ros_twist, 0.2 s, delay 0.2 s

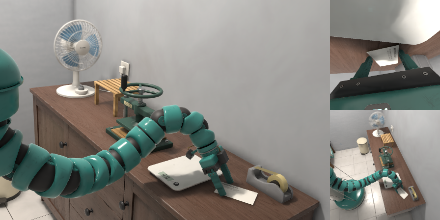R 771 -364 757, 25 -50 -83, 89 45 0, 75. Camera -41 -1012 1375, 59 73 -35, 79 -61 8

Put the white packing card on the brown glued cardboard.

twist: {linear: {x: 0.000, y: 0.001, z: 0.087}, angular: {x: 0.00, y: 0.00, z: 0.00}}
gripper: {position: 0.065}
